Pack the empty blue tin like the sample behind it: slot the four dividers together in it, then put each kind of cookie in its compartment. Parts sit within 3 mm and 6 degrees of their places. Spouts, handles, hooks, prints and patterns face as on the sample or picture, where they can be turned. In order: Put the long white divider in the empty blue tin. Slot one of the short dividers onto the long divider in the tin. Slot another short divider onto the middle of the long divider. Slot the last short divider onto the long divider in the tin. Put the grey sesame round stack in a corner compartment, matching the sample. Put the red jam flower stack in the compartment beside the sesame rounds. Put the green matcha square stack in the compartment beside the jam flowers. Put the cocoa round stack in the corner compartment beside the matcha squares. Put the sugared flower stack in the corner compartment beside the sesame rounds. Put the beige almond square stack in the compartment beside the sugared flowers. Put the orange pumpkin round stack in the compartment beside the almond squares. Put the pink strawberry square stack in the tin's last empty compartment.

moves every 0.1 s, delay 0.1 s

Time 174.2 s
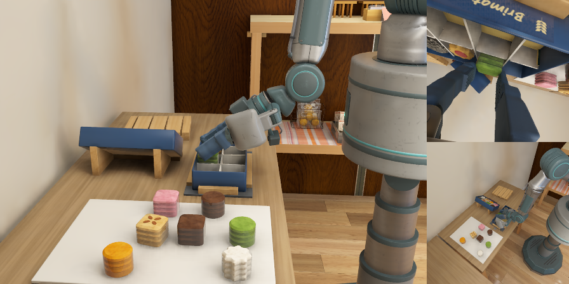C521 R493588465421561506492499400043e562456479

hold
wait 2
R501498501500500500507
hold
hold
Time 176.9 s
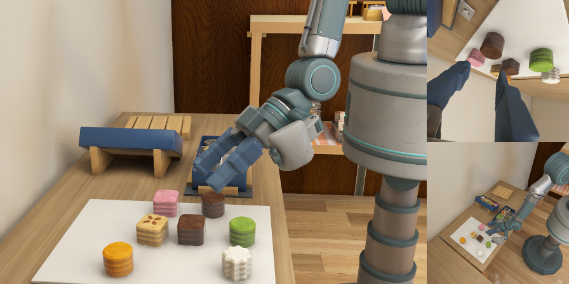C521 R499584420431564467543500410053e569456472

hold
hold
R502503502
R502508503
R502513504
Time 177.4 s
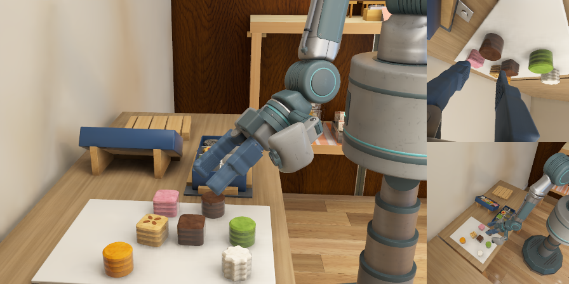C521 R499586420431564467543500410053e569457472

R501514504
R501512503
R501509502
hold
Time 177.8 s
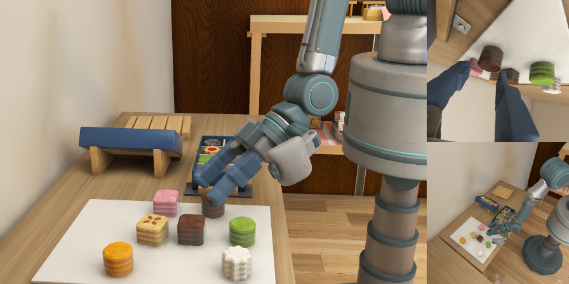C521 R499592422431564467543500410053e567461470

hold
hold
R502499500500499500489
R501499500
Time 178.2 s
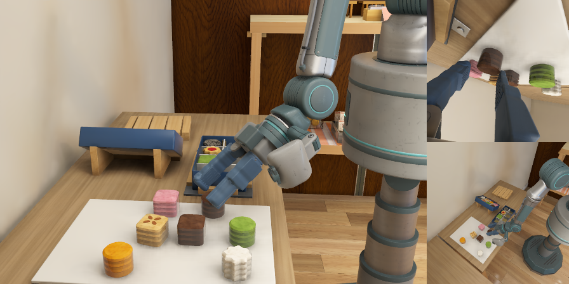C521 R499592422431564467543500410053e567462470

R501499501
hold
R502496501
R501490500
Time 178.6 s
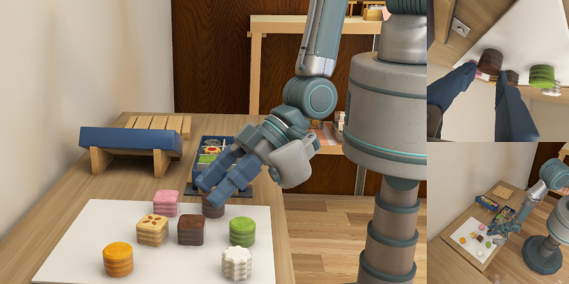C521 R499592422431564466544500410042e566462470

R501480502500501500500
R500470506500503500500
R498467514500506501500
R496470523500511501500
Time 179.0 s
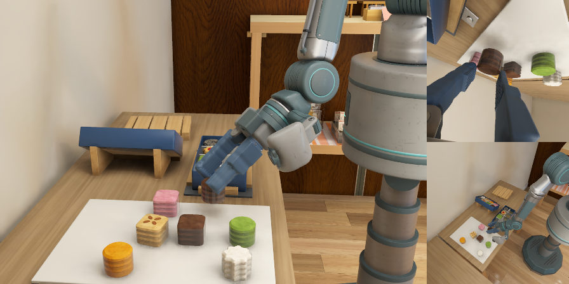C521 R499584423430564468541500409042e569456472

R494479531500515500500
R493487535500517500500
R492494538500518500500
R492498538500518500500
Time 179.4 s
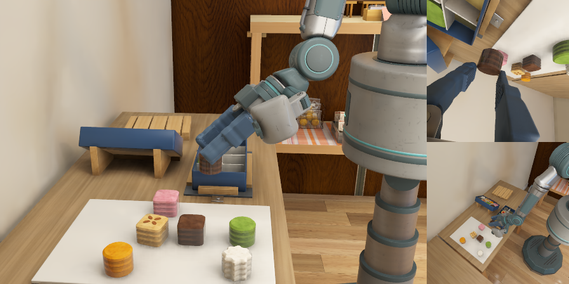C521 R496576436425564484521499402042e571449477

R493500536500517500500
R495502532501515501500
R497504524501512501500
R499505515500507500500
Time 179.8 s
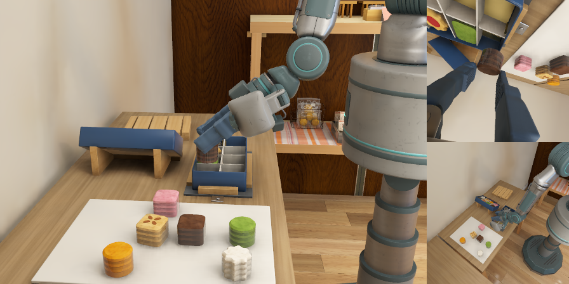C521 R493577450423564501498500400042e570448478

R500505508500504500500
hold
R501500501
hold
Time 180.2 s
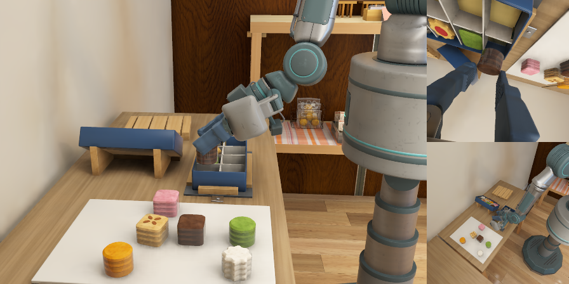C521 R493579453424564505493500400042e568450478

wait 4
R500502501
R500507501
R501512501
R501515500
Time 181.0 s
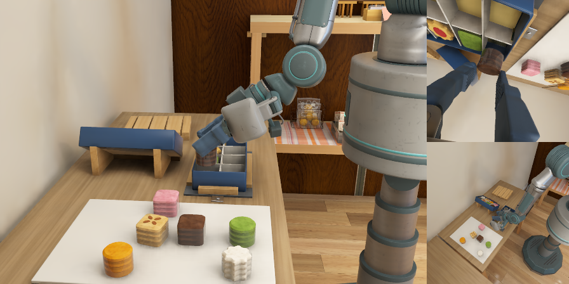C521 R492581453424564505493500400042e568452477

R501514500
R502510501
R502504501
hold
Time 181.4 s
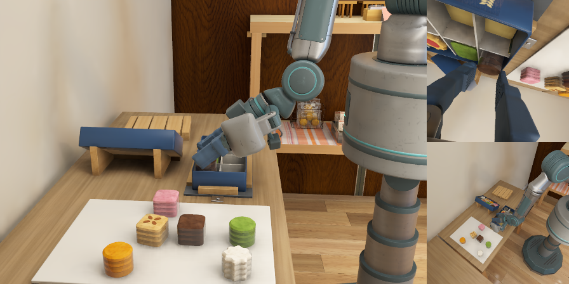C521 R492587453424564505493500400042e566457475

hold
R501499500500500500507
hold
hold
hold
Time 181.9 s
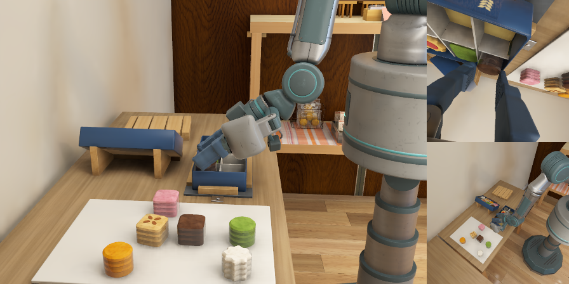C521 R492588453424564505493500400048e565457475

hold
hold
R502493500
R502487498
R504480490500497500500
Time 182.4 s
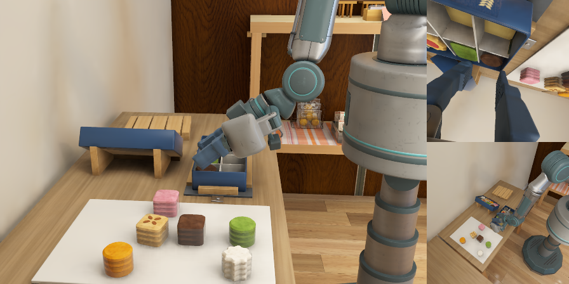C521 R493586453424564505493500400049e566457475

R505477480500495500500
R508480471500493501500
R509486464500491501500
R511492457500489501500
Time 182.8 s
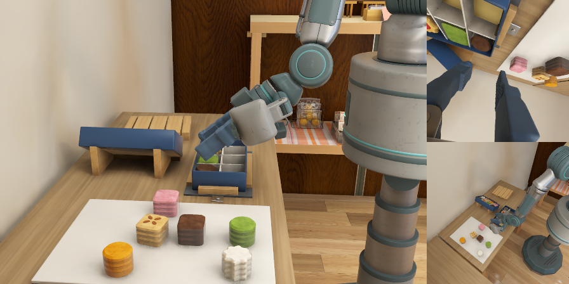C521 R495578443423564499501500400049e570451475

R512496452500488500504
R513498449499487500500
R513500449499487501500
R514500448499487501500
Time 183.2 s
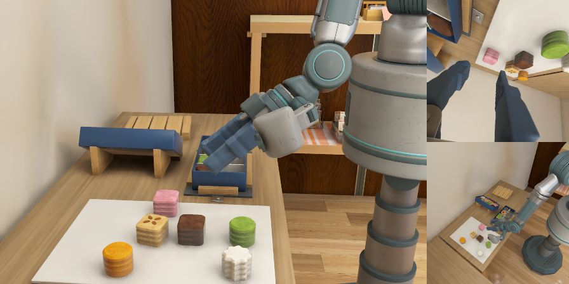C521 R499577423424564486518500402053e575453470

R514500447500486501500
R514500448500486501500
R514500448499487500500
R513501450499487500500
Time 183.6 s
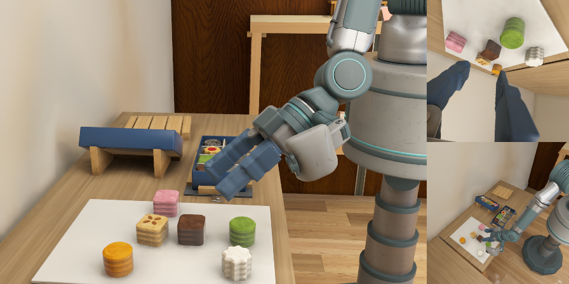C521 R504578400427563472537501407053e579458464

R512502453499488501500
R511507459499489501500
R510509465499491500500
R507510479499494500500
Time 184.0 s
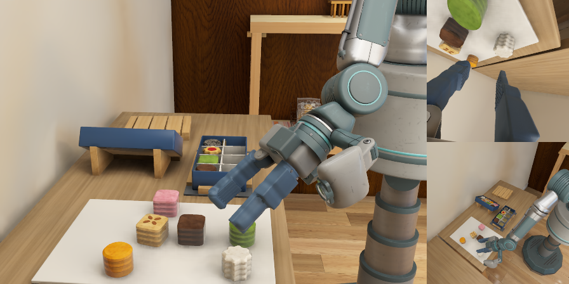C521 R508581381433562460551500414053e581464459

R504508490499496500500
R502504498
R501501500
hold
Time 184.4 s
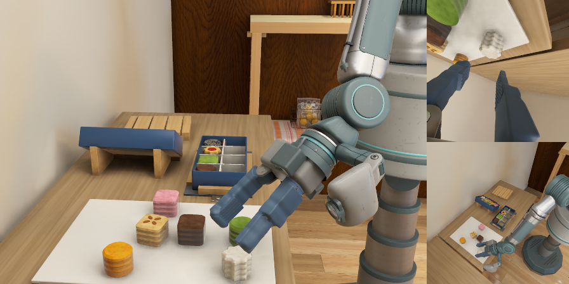C521 R509584376435562456555500417053e580469456

hold
hold
R501503503
R502508504
R502513505
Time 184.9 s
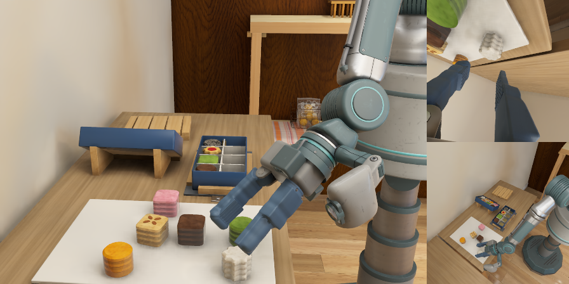C521 R509585376435562456555500417053e580470456

R501513504
R500512504
R500510503
hold
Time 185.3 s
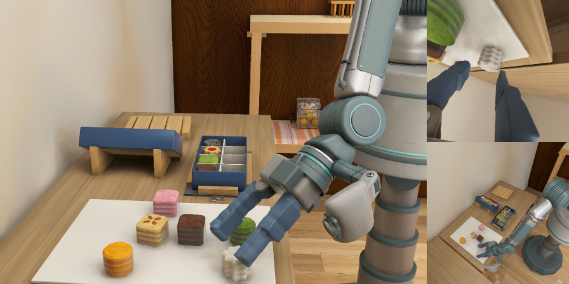C521 R509591378435562456555500417053e579474455

hold
hold
R502499501501500500488
hold
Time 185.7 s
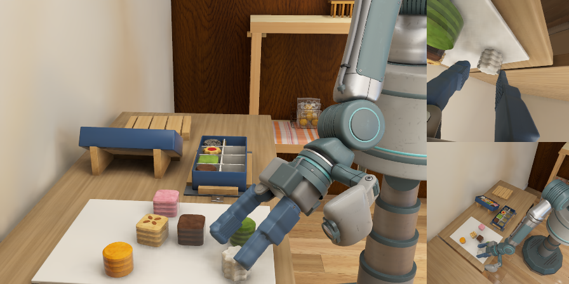C521 R509592378435562456555500417053e579475455

hold
hold
R501496501
R501490501
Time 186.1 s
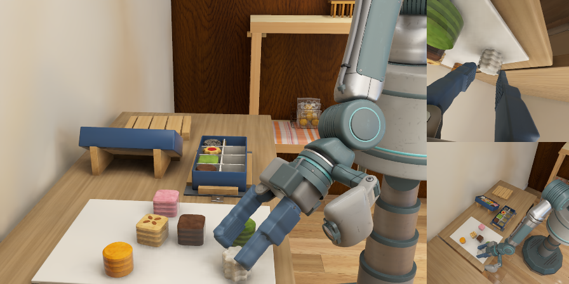C521 R509592378435562457555500417042e579475455

R501480503499501500500
R501470508
R500466518500503500500
R500470530500505500500
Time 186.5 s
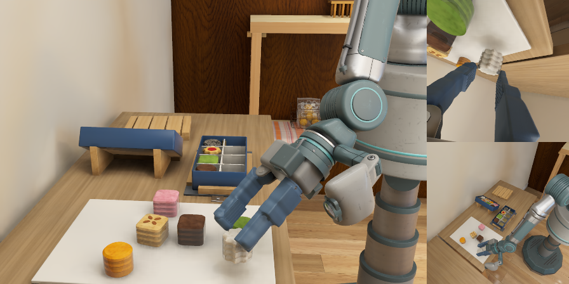C521 R509583380434562457554500416042e580469457

R500479540500507500500
R500488547500508500500
R500495552501509500500
R499498555501510501500
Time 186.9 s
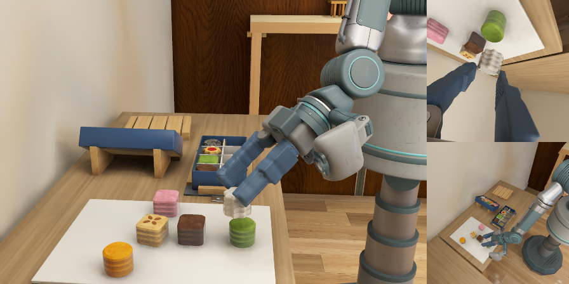C521 R509576397431562464546499411042e581456463

R499499557500510501500
R500499557500510500500
R500499558501510500500
R500498557501510501500
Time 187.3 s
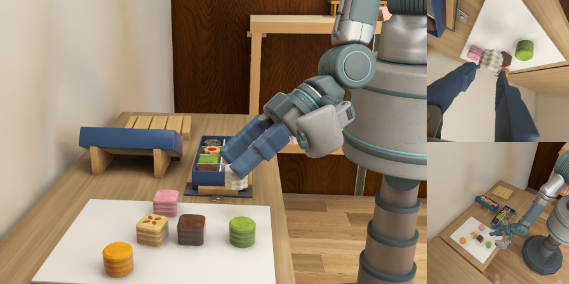C521 R509576421426562474533499406042e579450469

R500499558500510501500
R500499557500510500500
R500500557501510500500
R500499557501510500500
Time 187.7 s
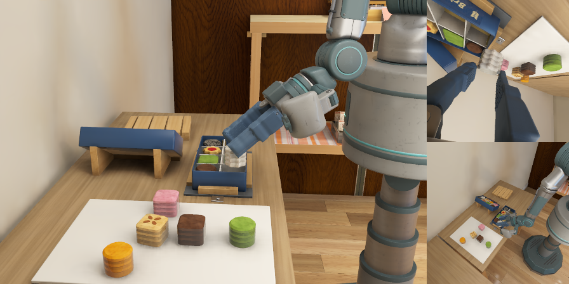C521 R509576445423562484520499402042e576445476

R500499557500510500500
R500499557500510500500
R500499555501510501500
R500499550501509501500
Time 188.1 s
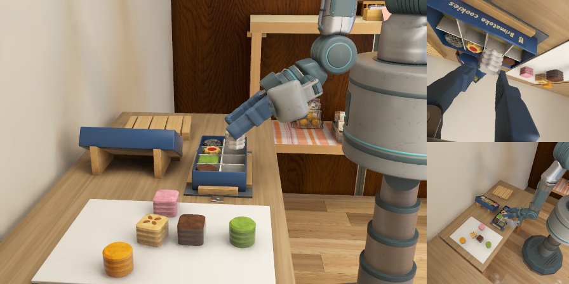C521 R509576469422562495506499400042e572443483

R501501545500508500500
R501503541500507500500
R501504533501506500500
R501505521501504500500
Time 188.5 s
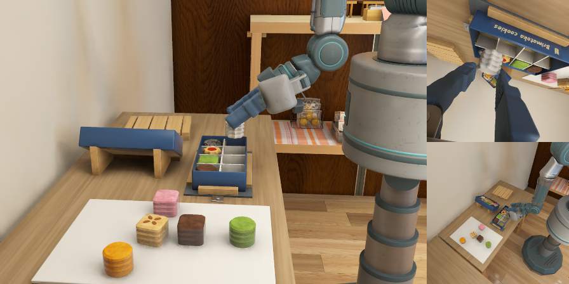C521 R509577485422562502497499400042e566442489

R501504510
R501502504500501501500
hold
R501499501
